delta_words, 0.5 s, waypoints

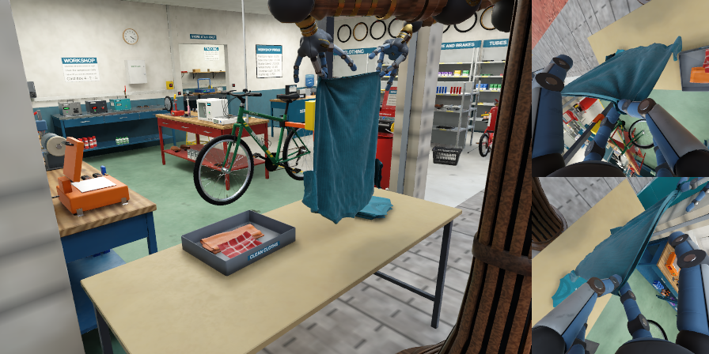R 527 35 1714, -57 76 -30, -62 -16 77, 0, tips 0 -10 181, 115 0 177, 0 8 183, -115 0 177. L 227 27 1452, 37 81 45, -25 56 -79, 1, tips 0 8 178, 115 0 177, 0 -13 179, -115 0 177. Base. Camera 789, -1 29 96, 100 3 0

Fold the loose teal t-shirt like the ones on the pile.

R right 4 up 7 near 4 ccw 1 tipright 2t500536473i500500500m500448459r500500500 L right 2 down 4 near 7 tipnear 1 cw 2 close 1t500471478i500500500m500542466r500500500 B500500500
